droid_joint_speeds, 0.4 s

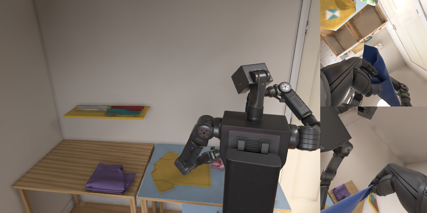R joints 66 26 -39 98 129 -72 -53, 427 15 1422, -13 69 -72, -40 63 67, 0, tips 8 35 104, 15 39 104, 3 41 106, -11 38 102, -24 40 92. L joints 7 26 -29 81 152 -71 74, 435 79 1131, 19 -44 88, 3 90 44, 26, tips 13 -20 105, 20 -59 106, 5 -58 106, -8 -34 56, -18 -33 50. Torso joints 939. Base. Camera -947 55 1906, 87 33 -36, 34 -94 -5

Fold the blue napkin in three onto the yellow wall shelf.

[0.00, 0.00, 0.00, 0.00, 0.00, 0.00, 0.00, 1.00, 0.000, 0.000, 0.000, 0.000, 0.000, 0.000, 0.000, 0.000, 0.000, 0.000, 0.000, 0.000, 0.000, 0.000, 0.000, -0.02, -0.07, 0.05, 0.00, -0.06, -0.01, 0.10, 0.67, 0.000, 0.000, 0.000, 0.000, 0.000, 0.000, 0.000, 0.000, 0.000, 0.000, 0.000, 0.000, 0.000, 0.000, 0.000, 0.000, 0.000, 0.000, 0.000]
